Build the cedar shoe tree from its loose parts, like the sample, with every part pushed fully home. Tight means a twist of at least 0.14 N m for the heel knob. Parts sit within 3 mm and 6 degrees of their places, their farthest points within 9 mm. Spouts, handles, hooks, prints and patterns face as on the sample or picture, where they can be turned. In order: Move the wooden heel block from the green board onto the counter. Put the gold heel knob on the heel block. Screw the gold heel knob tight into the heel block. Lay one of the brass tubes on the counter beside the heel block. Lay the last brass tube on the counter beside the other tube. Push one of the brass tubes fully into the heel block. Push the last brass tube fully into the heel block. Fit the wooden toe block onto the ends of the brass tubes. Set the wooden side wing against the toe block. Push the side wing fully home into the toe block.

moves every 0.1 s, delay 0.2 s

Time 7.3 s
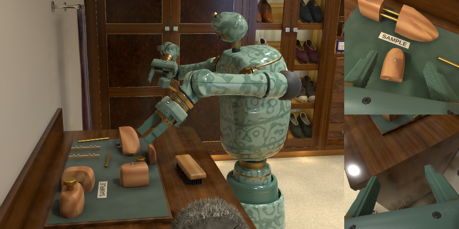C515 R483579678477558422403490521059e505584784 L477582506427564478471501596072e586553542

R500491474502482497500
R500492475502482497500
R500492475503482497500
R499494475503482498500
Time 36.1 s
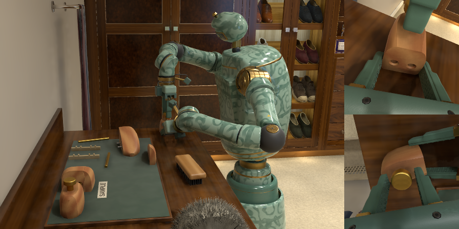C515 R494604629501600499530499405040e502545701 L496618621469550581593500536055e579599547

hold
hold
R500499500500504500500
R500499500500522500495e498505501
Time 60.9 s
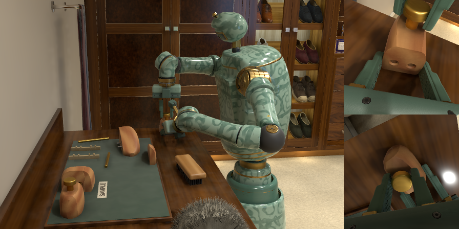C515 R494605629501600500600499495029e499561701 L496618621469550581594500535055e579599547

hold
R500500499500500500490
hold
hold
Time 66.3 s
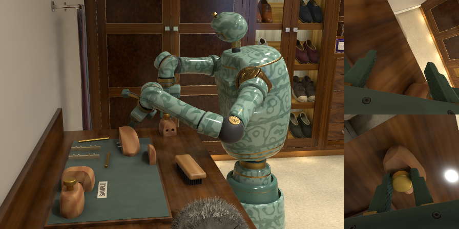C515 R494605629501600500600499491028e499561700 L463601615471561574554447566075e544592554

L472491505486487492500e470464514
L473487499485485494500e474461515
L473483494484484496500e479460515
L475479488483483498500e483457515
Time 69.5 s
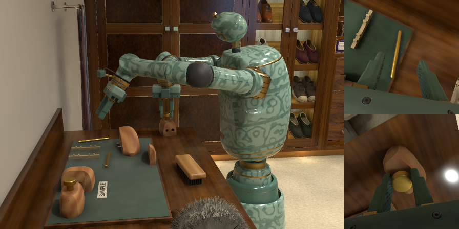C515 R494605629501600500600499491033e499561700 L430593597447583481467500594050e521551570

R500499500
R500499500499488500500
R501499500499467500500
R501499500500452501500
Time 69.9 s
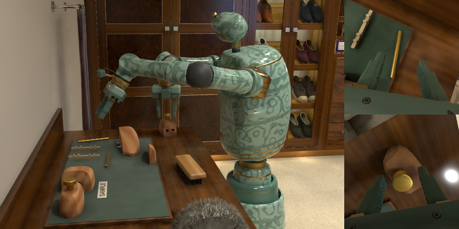C515 R494605629501600500600499491050e499561700 L430593597447583481467500594050e521551570

R501499500499446501500
R501499500499446500500
R500499501500446500500
R501500501500446501500
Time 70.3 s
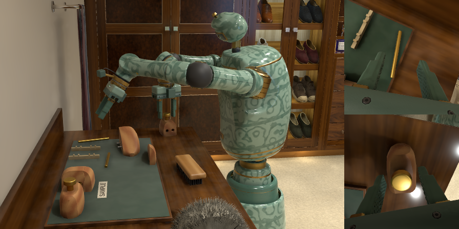C515 R494605628501600499581499559050e499558701 L430593597447583481467500594050e521551570

R501500500499446501500
R501499500499446500500
R500499500499446500500
R501500500499446500500e501497500
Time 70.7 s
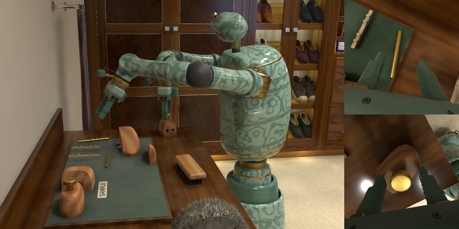C515 R494605629501600500515500599050e500554701 L430593597447583481467500594050e521551570

R501499501499446500500
R501499501499446501500
R500499500499447501500
R500499500499446500500
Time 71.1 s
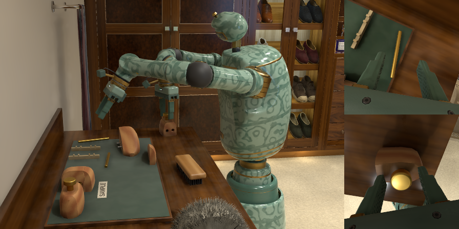C515 R494605629502600500439501579050e500552701 L430593597447583481467500594050e521550570

R501500500500446500500
R501500500499446501500
R501499500499445501500
R500500501496458500528
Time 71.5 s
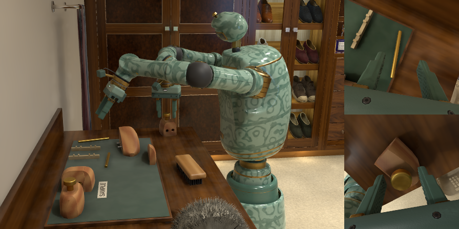C515 R494605629502600500403502522050e501549701 L430593597447583481467500594050e521550570

R500503500491479497500e488511515
R500506501487495495500
R500508501485500494500
R500507500484501493500
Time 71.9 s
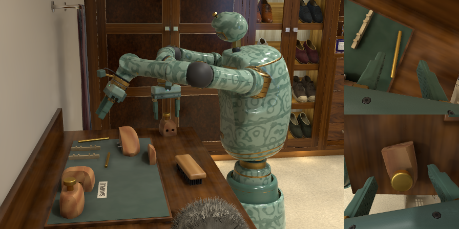C515 R494606629504600492407501464078e499549704 L430593597447583481467500594050e521550570

R501507500483501493500
R500507500482501493500
R500507501482500493500
R500506500483500493500
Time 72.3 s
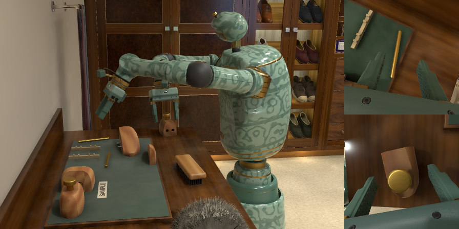C515 R494610628513594469406501465078e492560717 L430593597447583481467500594050e521550570

R501506499483500493500
R501507499483500493500
R501507498483500493500
R502506496483500493500
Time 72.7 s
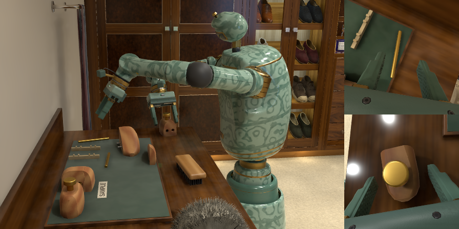C515 R494613628522581446407501464078e490574729 L430593597447583482467500594050e521550570

R503506494483500493500
R503505493484500494500
R503504492485500495500
R504505490489500496500
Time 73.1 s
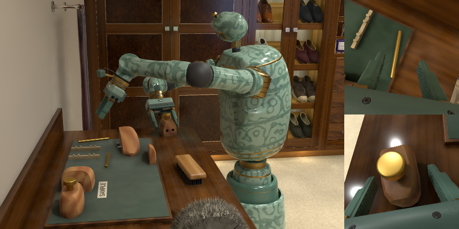C515 R495615627528565430407501464078e492590736 L430593597447583481467500594050e521550570

R506508487
R505507488
R503504494
hold
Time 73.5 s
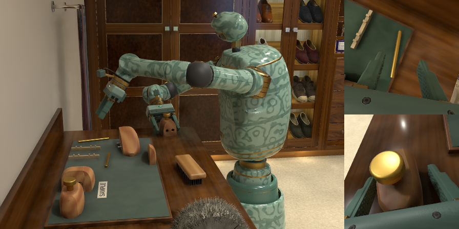C515 R497618621531552420407501464078e496599736 L430593597447583481467500594050e521550570

hold
hold
hold
R503500496499501500492 L495510496500499500474
R505502493 L490521491
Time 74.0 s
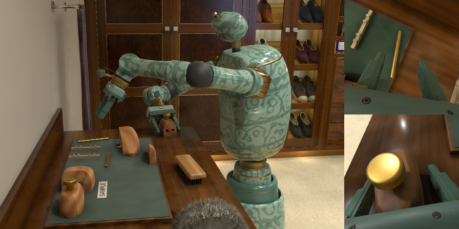C515 R497619621531552420407501464078e496600735 L430593597447583481467500594050e521550570

R504502495 L485528490500498500500
R502500498500501500460 L482529490
R501499500500501501460 L483530493
R501499500500500501490 L485530494
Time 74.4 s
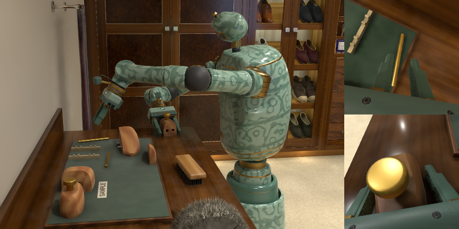C515 R498620619531551420406501465070e496601733 L426601594448583481465500594024e519555572

R501500500500500500490 L489525496
R501500500500500500490 L492518497
L496509499
hold
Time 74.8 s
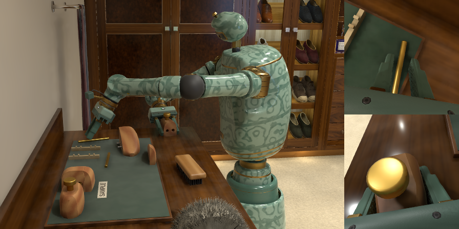C515 R498620618530551420406500465055e496601733 L419613592448583480465500594024e515562576

hold
hold
L500502500500499500476
hold
hold
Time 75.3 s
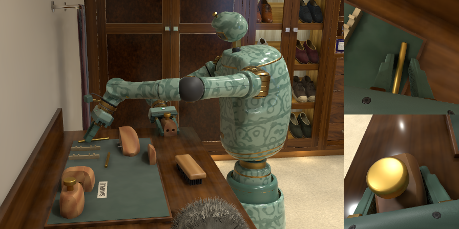C515 R498620618530551420406500465055e497601733 L418615591448583480465500594024e514564577

hold
L500496499
L500485499
L503472500500503500500
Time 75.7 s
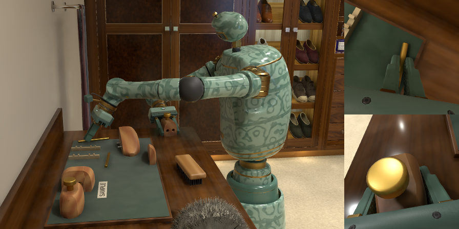C515 R498620618530551419406500465055e497601733 L418615592448583480464500593008e514564577

L509465502500509500500
L518469504501514500500
L528479506501517500500
L536490507500519500500
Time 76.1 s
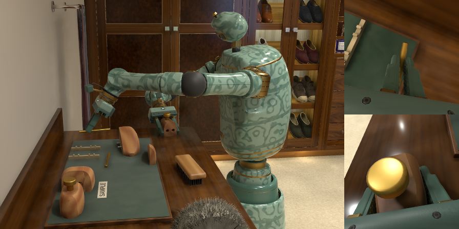C515 R498620618530551419406500465055e496601733 L421604592446583484472500596008e516559574

L539497508500520499500
L540500508501520499500
L540502508501520499500
L541504507501520499500
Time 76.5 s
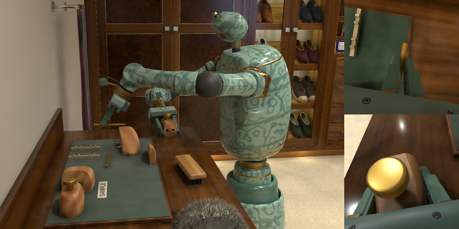C515 R498620619530551420406500465055e496601733 L435600595444583500500500600008e528557561

R500500500500500500500 L541504507500520499500
L541504508500520500500
L541505508501520500500e531504485
L541505508501520499500e532503486
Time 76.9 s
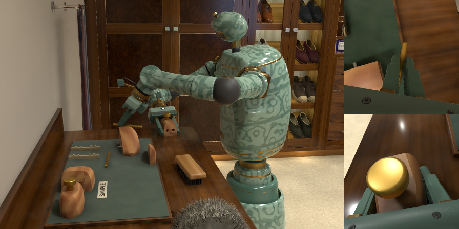C515 R498620619530551420406501465055e496601733 L452601597446583515528501596008e541560551

L541504507501520499500
L542504508500520499500
L543504508500520499500
L542504507501520499500
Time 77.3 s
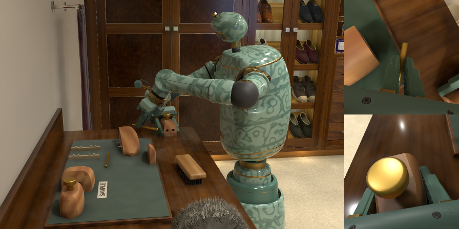C515 R498620619530551420406501465055e496601733 L469603600453583530554500584008e554561545

L542505507501520499500
L542505507500520500500
L542506508500521499500
L540508509501520499500
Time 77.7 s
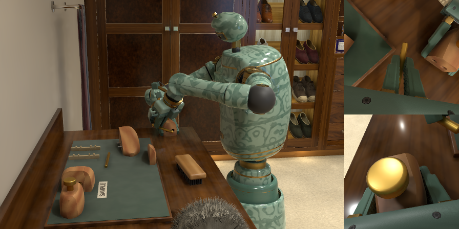C515 R498620619530551420406501465055e496601733 L487605602463583542576500565008e567564542

L539512511501519499500
L529515512500515499500
L513518514500509499500
L501516511500504500500
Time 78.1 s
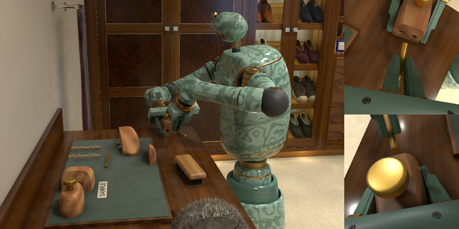C515 R498620619530551420406500465055e496601733 L503610606477583551591500542008e577566541

hold
L501501501
L501499500500500500500
hold
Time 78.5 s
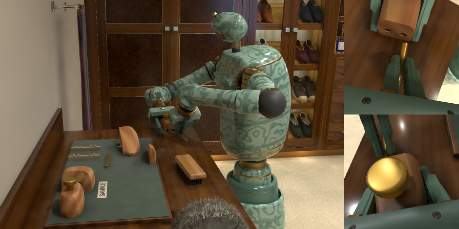C515 R498620619530551420406501465055e496601733 L504615610480583552593500536008e575567541

L497499503500501500500
L492498508500502500500
L491497509
L495497506
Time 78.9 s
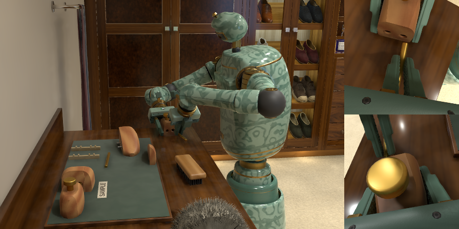C515 R498620619530551420406500465055e496601733 L504615610480583552593500536008e574567541

L499498503
L501500503
L500501503
L499501503
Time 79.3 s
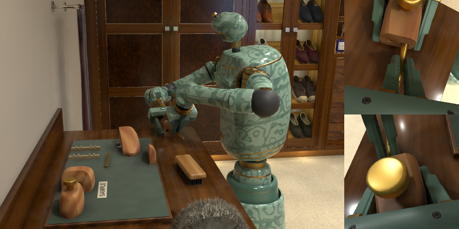C515 R498620619530551420406500465055e496601733 L502614612481583552594500535008e570567541

L498500503
L499500504
L499500504501500501500
L500500504
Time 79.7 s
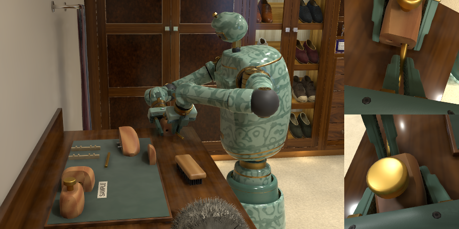C515 R498620619530551420406501465055e496601734 L501614613481583552594500535008e570567541

hold
hold
L501500501
L502500498
L503499496
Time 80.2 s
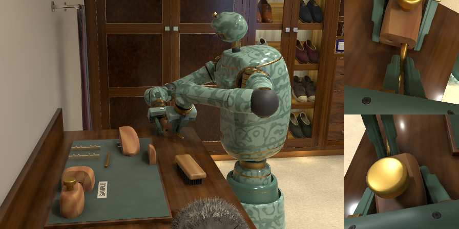C515 R498620619530551420406501465055e496601734 L501614613481583552594500535008e569567541

L503499495
L502499496
hold
hold
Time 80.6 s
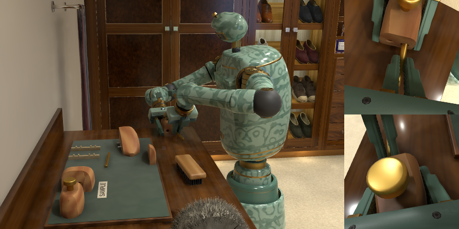C515 R498620618530551420406500465055e496601733 L502614612481583553594500534008e571567541

L501499499499500500510
L501498500499500500506
L502488498500498499500
L500479496500494499500
L495479491500488500500
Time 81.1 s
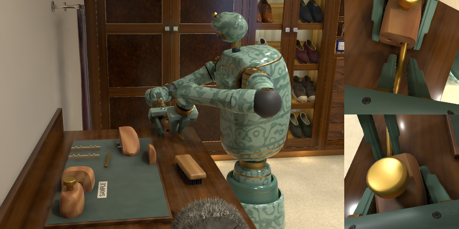C515 R498620618530551420406500465055e496601733 L502614612481583553594500534018e572567541

L490484488499484500500
L487488486499481500500
L486491485500481500536
L485492484500481500500
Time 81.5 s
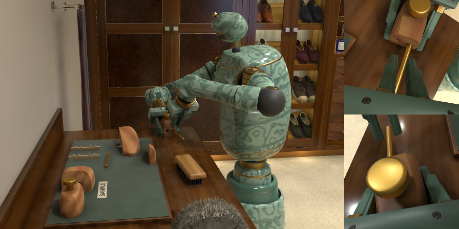C515 R498620618530551420406500465055e496601733 L500606608473583549587500549014e574566541

L484493484500481500500
L484494485499480500500
L484494484499480501500
L485495484499481501500
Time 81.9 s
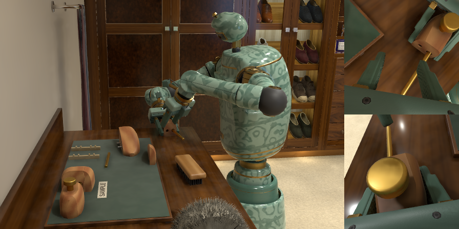C515 R498620618530551420406501465055e496601733 L494603602461583540570499571050e575566541

L485496484500481500500
L485496484500481500500e492494500
Re502503500 L485496483499481500500
L485495483499481500500
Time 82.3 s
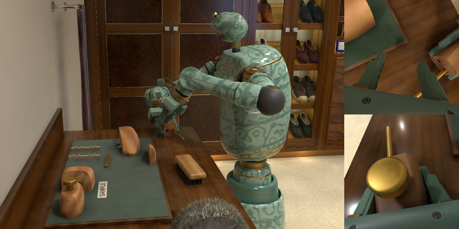C515 R498620618530551420406500465055e496601733 L488601596452583528550500587050e574565541

L485496484500480500500
L485495484500480500500
L486496483499481500500
L486496483499481500500
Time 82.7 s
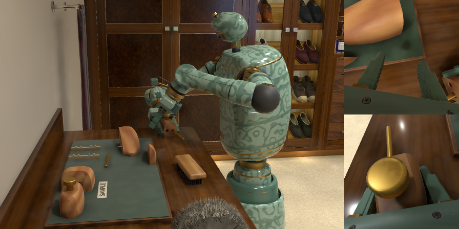C515 R498620618530551420406501465055e497602733 L480599588445583512520499598050e569563541

L486496483499481500500e486493502
L486496483499481500500e484491504
L487495483500481500500
L487495483500480500500
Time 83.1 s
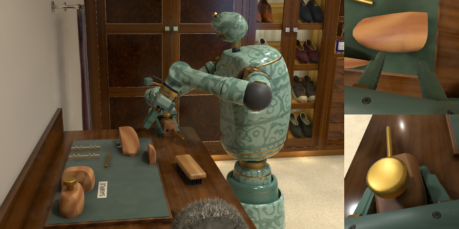C515 R498620618530551420406501465055e497602733 L475597581445583498495500600050e563561543

L487496483499480500500
L487496484499481500500
L487496484499481500500
L487496483499481500500
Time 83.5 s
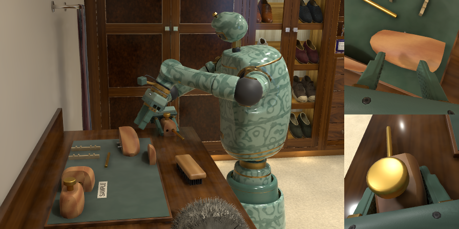C515 R498620618530551420406501465055e497602733 L468596573449583480463500593050e556559545

L488496483500481500500
L488495484500481501500
L488495484499480501500
L488495484499480500500
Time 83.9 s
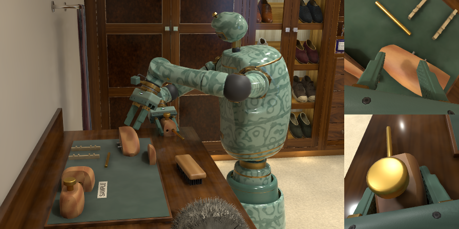C515 R498620618530551420406501465055e497602733 L462594566456584467439500579050e548556548

L488496484499481500500
L488496485499481500500
L488496485500481500500
L488496485500481500500e481487517
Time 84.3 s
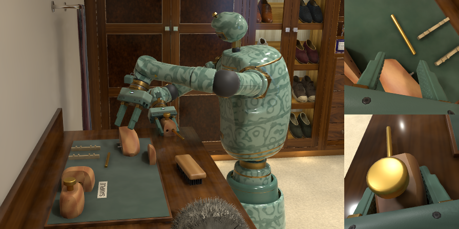C515 R498620618530551420406501465055e497602733 L457592559468583455419500558050e539554553

L489496485499481500500e481486519
L489495485499481501500e478488521
L489497485500481500500e478493523
L488497484500481500500
